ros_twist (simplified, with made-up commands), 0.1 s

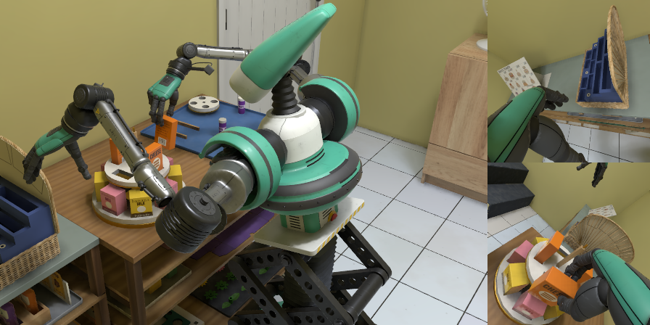R 509 15 991, 6 14 -99, -10 99 13, 23, tips 15 28 124, 23 67 125, 6 67 125, -10 42 56, -22 42 51. L 360 490 1088, -1 0 -100, -81 -59 1, 96, tips 15 12 123, 21 -106 124, 4 -106 125, -13 -107 122, -28 -104 102. Base. Camera -585 1079 1753, 51 -69 -52, -80 -60 2

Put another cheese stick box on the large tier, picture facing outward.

right_twist: {linear: {x: 0.043, y: 0.136, z: -0.007}, angular: {x: 0.03, y: -0.10, z: -0.01}}
right_gripper: {position: 0.009}
right_thumb: {thumb_x: 0.000, thumb_y: 0.000, thumb_z: 0.000}
right_index: {index_x: 0.000, index_y: 0.000, index_z: 0.000}
right_middle: {middle_x: 0.000, middle_y: 0.000, middle_z: 0.000}
right_ring: {ring_x: 0.000, ring_y: 0.000, ring_z: 0.000}
right_little: {little_x: 0.000, little_y: 0.000, little_z: 0.000}
left_twist: {linear: {x: 0.000, y: 0.000, z: 0.000}, angular: {x: 0.00, y: 0.00, z: 0.00}}
left_gripper: {position: 0.096}
left_thumb: {thumb_x: 0.000, thumb_y: 0.000, thumb_z: 0.000}
left_index: {index_x: 0.000, index_y: 0.000, index_z: 0.000}
left_middle: {middle_x: 0.000, middle_y: 0.000, middle_z: 0.000}
left_ring: {ring_x: 0.000, ring_y: 0.000, ring_z: 0.000}
left_little: {little_x: 0.000, little_y: 0.000, little_z: 0.000}
cmd_vel: {linear: {x: 0.000, y: 0.000}, angular: {z: 0.00}}
